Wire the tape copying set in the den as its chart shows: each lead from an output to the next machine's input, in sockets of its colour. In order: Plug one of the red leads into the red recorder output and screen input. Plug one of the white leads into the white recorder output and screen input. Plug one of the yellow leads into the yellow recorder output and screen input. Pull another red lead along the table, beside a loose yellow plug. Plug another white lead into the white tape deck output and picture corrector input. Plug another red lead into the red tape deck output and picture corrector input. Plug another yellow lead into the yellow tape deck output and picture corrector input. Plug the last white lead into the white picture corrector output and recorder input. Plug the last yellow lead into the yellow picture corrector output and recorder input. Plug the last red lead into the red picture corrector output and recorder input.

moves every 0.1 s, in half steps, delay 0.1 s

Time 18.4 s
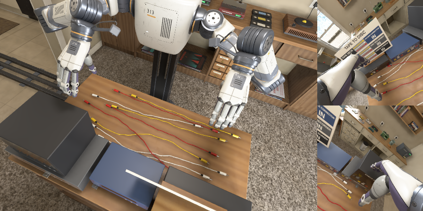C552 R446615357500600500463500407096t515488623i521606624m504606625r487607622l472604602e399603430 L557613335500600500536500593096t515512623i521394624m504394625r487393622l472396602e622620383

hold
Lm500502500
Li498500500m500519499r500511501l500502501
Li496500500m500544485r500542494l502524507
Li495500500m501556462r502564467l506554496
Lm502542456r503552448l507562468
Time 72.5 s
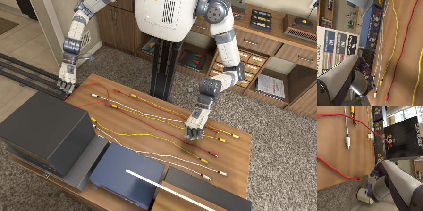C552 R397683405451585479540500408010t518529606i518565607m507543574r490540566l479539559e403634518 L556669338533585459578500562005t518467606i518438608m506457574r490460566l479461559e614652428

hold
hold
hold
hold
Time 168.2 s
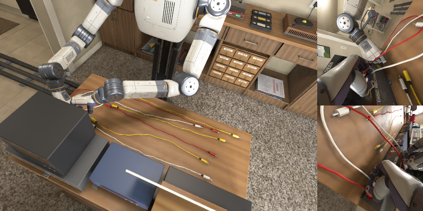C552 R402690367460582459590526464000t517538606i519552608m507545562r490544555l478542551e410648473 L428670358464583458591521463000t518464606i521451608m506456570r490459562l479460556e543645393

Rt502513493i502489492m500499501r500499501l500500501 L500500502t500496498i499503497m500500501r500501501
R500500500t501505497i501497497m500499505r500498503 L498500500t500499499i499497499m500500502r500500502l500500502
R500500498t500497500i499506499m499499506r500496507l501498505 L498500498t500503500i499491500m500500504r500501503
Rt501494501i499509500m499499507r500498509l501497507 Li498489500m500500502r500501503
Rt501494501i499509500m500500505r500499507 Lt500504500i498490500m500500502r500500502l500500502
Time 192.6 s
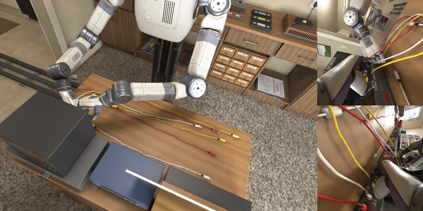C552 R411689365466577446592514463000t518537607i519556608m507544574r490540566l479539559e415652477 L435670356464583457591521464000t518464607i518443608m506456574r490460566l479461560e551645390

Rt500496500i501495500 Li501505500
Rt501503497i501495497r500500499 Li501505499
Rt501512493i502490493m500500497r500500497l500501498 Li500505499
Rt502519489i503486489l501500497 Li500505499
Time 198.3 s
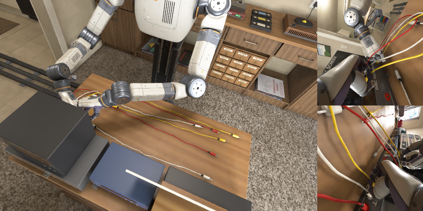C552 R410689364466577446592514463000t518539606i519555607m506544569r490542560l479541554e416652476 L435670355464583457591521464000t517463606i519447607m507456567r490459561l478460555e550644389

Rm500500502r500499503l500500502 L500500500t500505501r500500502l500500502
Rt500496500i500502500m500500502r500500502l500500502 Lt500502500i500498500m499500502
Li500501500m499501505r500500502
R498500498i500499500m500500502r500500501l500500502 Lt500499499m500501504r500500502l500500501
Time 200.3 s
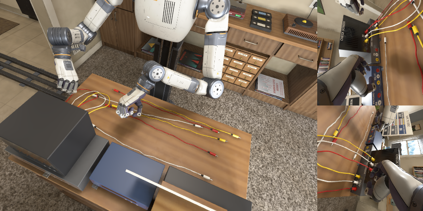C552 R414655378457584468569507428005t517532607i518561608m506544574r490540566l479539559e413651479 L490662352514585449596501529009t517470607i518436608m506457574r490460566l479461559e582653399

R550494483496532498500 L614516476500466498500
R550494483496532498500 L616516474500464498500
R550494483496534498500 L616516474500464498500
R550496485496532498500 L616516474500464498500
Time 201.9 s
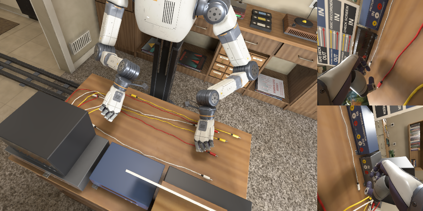C552 R461670361446584500500500400005t517532607i518561608m506544574r490540566l479539559e445657449 L574681332548584473549501587009t517470607i518436608m506457574r490460566l479461559e624641422

R516496496498510498500 L542506491500486498500
L518502496500492498500
R502500500500502500500
hold
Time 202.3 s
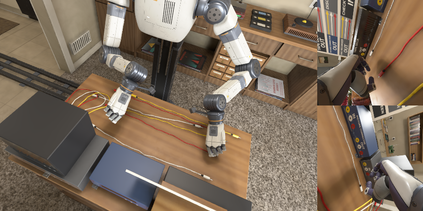C552 R464669360447585503494500400005t517532607i518561608m506544574r490540566l479539559e448657448 L581682330551583477541500591009t517470607i518436608m506457574r490460566l479461559e625641422

hold
hold
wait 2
R500502498
hold
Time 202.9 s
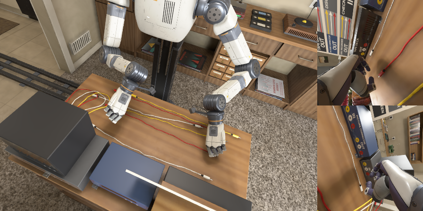C552 R464669360447585503493500400005t517532607i518561608m506544574r490540566l479539559e448657448 L581682330551583477541500591009t517470607i518436608m506457574r490460566l479461559e625641422

R500500498
hold
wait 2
L496520502500502500500
L492540504500504500500
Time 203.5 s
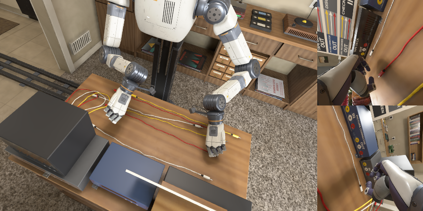C552 R464669360447585503493500400005t517532607i518561608m506544574r490540566l479539559e448657447 L581682330551583477541500591009t517470607i518436608m506457574r490460566l479461559e624641423

L490556504500504500500
L492552502
L496542500
L500528500
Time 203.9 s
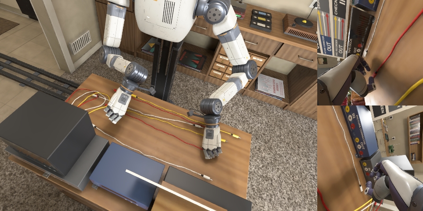C552 R464669360447585503493500400005t517532607i518561608m506544574r490540566l479539559e448657447 L580691331551583477543500591009t517470607i518436608m506457574r490460566l479461559e622644424

hold
hold
Lt500501500
hold
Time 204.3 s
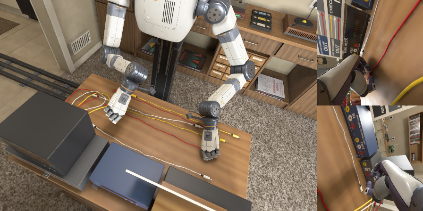C552 R464669360447585503493500400005t517532607i518561608m506544574r490540566l479539559e448657447 L580695331551583476543500591009t517471607i518436608m506457574r490460566l479461559e621645425

hold
Lt500495500i500505500
hold
Li500505500
Li501505500
Lt500499500i501505500
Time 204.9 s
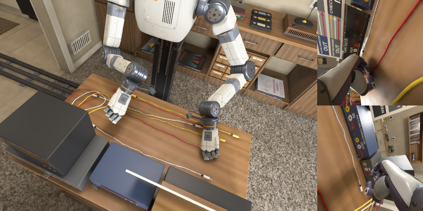C552 R464669360447585503493500400005t517532607i518561608m506544574r490540566l479539559e448657447 L580695331551583476543500590002t517466607i518441608m506457574r490460566l479461559e621645425

Lt500501500i500501500
L500502500t501497497i501504497m500500499r500500499l500500499
Lt502490494i502509494m500500497r500500497l500500498
Lt501488493i502511493l501500497
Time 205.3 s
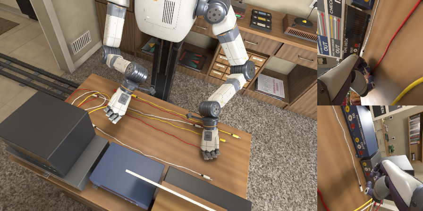C552 R464669360447585503493500400005t517532607i518561608m506544574r490540566l479539559e448657447 L580695331551583476543500591001t518466606i519443607m506457574r490460565l479461559e621645425

Lt501493496i501507496m500500497r500500497
Lt500495497i500505497m500500497r500500497l501499497
Lm500500497r500500497
Lt500496498m500500497r500500497l500500498
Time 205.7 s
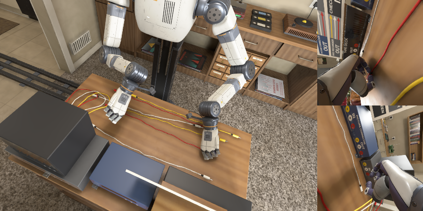C552 R464669360447585503493500400005t517532607i518561608m506544574r490540566l479539559e448657447 L580695331551583476543500591001t518466606i519443607m506456570r490460562l479461556e621645425

Lm500500497r500500497l500500498
hold
L498498500t500494497i501507497m500500497r500499498l500499498
L496482498496502494500
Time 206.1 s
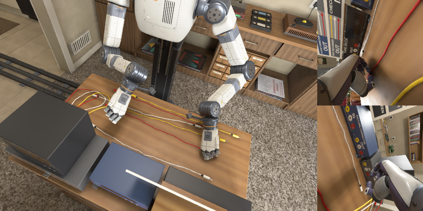C552 R464669360447585503493500400005t517532607i518561608m506544574r490540566l479539559e448657447 L580695331551583476543500591001t518466606i518443607m506456566r491460558l479460553e621645425

L490464496494504488500
L486448492492504484500m500499498r499499499l500499499
L480444488490504482500
L476440480490506480500
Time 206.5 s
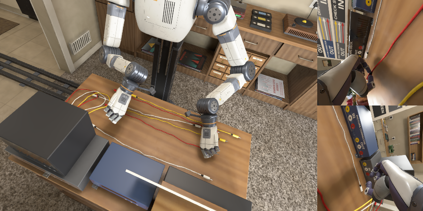C552 R464669360447585503493500400005t517532607i518561608m506544574r490540566l479539559e448657447 L577686329557577471545500589001t518466606i518443608m506456563r490459557l479459552e620645423

L468436475490506480500m500499499r500499499l500499499
L463432467490508480500
L459430463490508480500
L463428461490510480500
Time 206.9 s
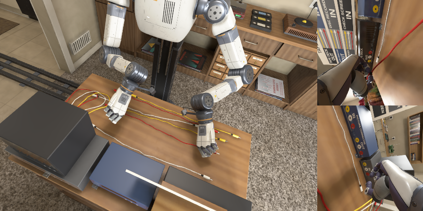C552 R464669360447585503493500400005t517532607i518561608m506544574r490540566l479539559e448657447 L571673323565566463549500587002t518466606i518443608m506455563r490458556l478458551e615646415

L467430461490510482500
L479436460490508482500
L491440462490508484500
L505448464490506484500
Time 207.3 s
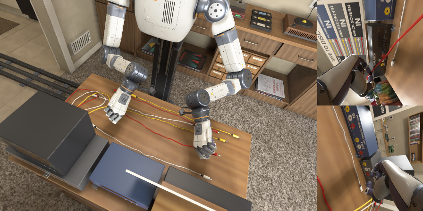C552 R464669360447585503493500400005t517532607i518561608m506544574r490540566l479539559e448657447 L567660316570555455554500584002t518466606i518443608m506455563r490458556l478458551e611645406

L515450466490506486500
L521454466490504488500
L523454466492504488500
L521460470492504488500
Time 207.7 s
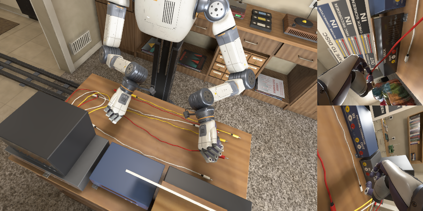C552 R464669360447585503493500400005t517532607i518561608m506544574r490540566l479539559e448657447 L570650309573546449557500582002t518466606i518443608m506455563r490458556l478458551e612641403

L518466476494504490500
L512480486
L504492494498502498500
hold
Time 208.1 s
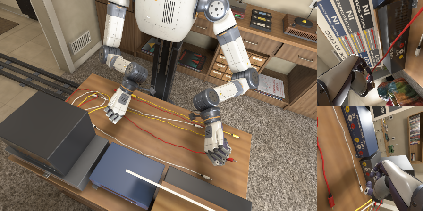C552 R464669360447585503493500400005t517532607i518561608m506544574r490540566l479539559e448657447 L573645305574541447558500581002t518466606i518443608m506455563r490458556l478458551e614638401

hold
hold
hold
L512514512502494504500
L524528524504490508500
